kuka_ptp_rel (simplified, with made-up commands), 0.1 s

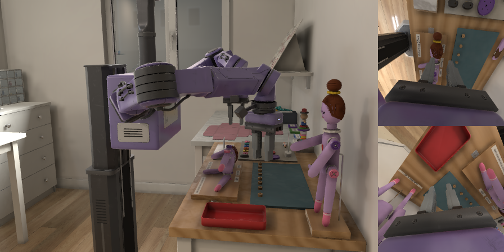R joints 117 60 69 114 -43 -106 27, 457 -240 167, 0 0 -100, -84 54 0, 27. L joints 128 50 70 130 -35 -99 11, 355 134 196, 0 0 -100, 100 -8 0, 31. Torso joints 679. Base. Camera 451 -1228 438, -20 96 -19, 98 20 -2

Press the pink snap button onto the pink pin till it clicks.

END
